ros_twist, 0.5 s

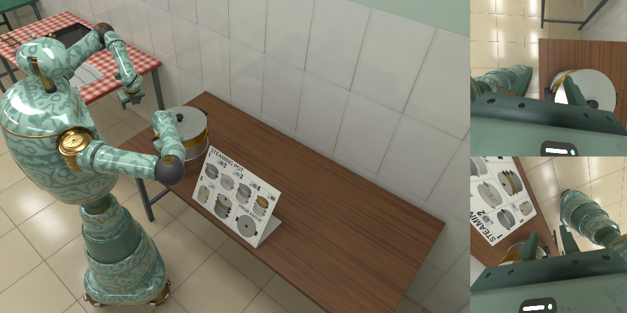R 338 -198 383, 0 0 -100, -99 -17 0, 42. L 307 195 420, -5 46 -89, 99 10 0, 62. Base. Camera 52 -1214 1462, 34 60 -72, 86 -51 -1

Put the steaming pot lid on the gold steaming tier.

finished: true
